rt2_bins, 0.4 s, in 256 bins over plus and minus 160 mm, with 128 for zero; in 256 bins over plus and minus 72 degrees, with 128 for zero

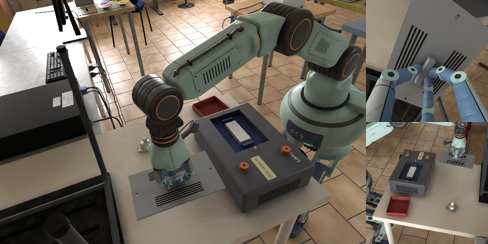R 626 -69 154, -1 0 -100, 41 91 0, 7, tips 0 -18 146, 7 6 144, -3 6 146. Base. Camera 825 254 664, -46 -60 -65, -74 67 -9

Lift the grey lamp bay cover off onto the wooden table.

0 138 130 60 129 128 135 240 128 128 128 128 128 128 128 128 128 128 128 128
